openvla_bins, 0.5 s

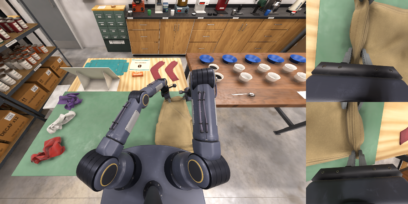R 286 -40 935, -10 24 97, -9 -97 23, 10. L 154 -20 959, 38 58 72, 8 76 -65, 30. Base. Head 0 55. Camera 1592, 0 -57 -82

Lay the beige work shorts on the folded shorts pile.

128 128 128 128 128 128 12 128 131 126 123 128 127 41 128 128 128 128 128
